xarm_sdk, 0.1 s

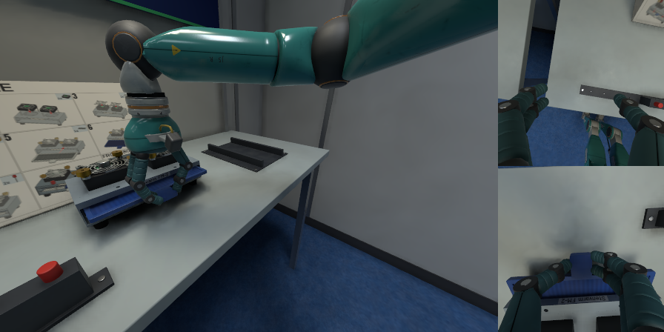R 502 -116 62, 1 3 -100, -18 98 3, 26, tips 0 -21 145, 12 21 146, -12 21 146. L 372 335 196, 28 7 -96, 30 -96 1, 98, tips 0 58 146, 12 -57 147, -12 -57 146. Base. Head -40 25. Camera 178 -60 250, 69 -59 -42, -65 -76 0
right.set_servo_cartesian([501.8, -115.8, 62.2, 178.2, 0.7, -169.5])
right.set_gripper_position(173)
right.move_thumb(0.0, -21.4, 144.7)
right.move_index(11.5, 21.4, 146.2)
right.move_middle(-11.5, 21.4, 146.4)
left.set_servo_cartesian([372.0, 335.3, 196.0, 179.3, -16.6, 17.4])
left.set_gripper_position(661)
left.move_thumb(0.0, 58.3, 145.5)
left.move_index(11.5, -57.0, 146.6)
left.move_middle(-11.5, -57.0, 146.5)
base.move(0.0, 0.0, 0.0)
head.move(-40.3, 25.0)

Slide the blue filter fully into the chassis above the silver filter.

right.set_servo_cartesian([520.8, -112.1, 62.2, 178.3, 1.1, -169.6])
right.set_gripper_position(73)
right.move_thumb(0.0, 3.6, 133.7)
right.move_index(11.5, 0.5, 138.4)
right.move_middle(-11.5, 0.4, 138.4)
left.set_servo_cartesian([372.0, 335.3, 195.9, 179.3, -16.5, 17.4])
left.set_gripper_position(668)
left.move_thumb(0.0, 58.8, 145.4)
left.move_index(11.5, -57.6, 146.4)
left.move_middle(-11.5, -57.7, 146.3)
base.move(0.1, -0.1, 0.0)
